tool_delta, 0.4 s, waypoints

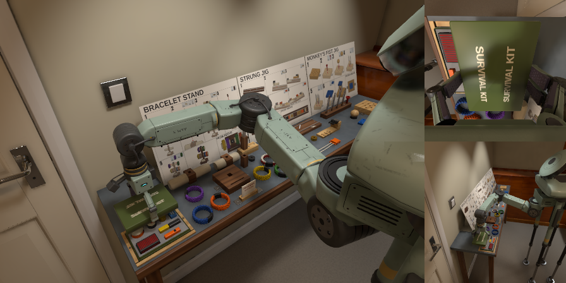R -236 592 568, -1 100 1, -58 -1 82, 114. Base. Camera 1474, -3 54 84, 100 5 0

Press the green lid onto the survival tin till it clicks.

R500436519501500500491
